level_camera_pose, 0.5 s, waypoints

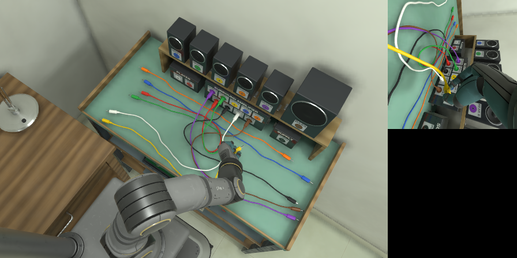R 135 945 318, 56 74 38, -52 -4 85, 3, tips 12 27 104, 14 48 105, 6 38 53. Base. Camera 1062, 0 92 38, 100 0 0
R534736330556574538448496585003t500500500i500500500m500500500 B500500500

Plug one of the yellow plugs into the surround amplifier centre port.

R527738355536574556419495558000t501506498i501495498m500500501
